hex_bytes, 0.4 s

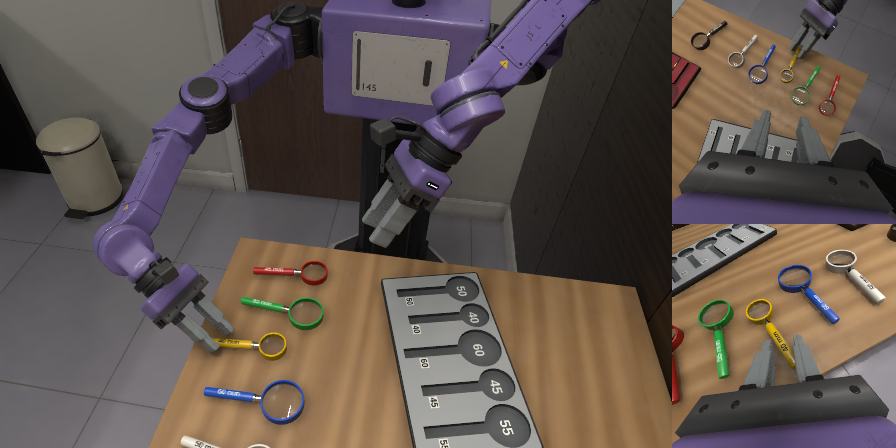R -199 711 472, 69 61 -39, -49 0 -87, 28. L 58 508 521, -51 83 -22, -17 15 97, 38. Camera 733, 0 69 72, 100 0 0

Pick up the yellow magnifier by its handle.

7B17097A68FB7F3744C2A800800800800800800994
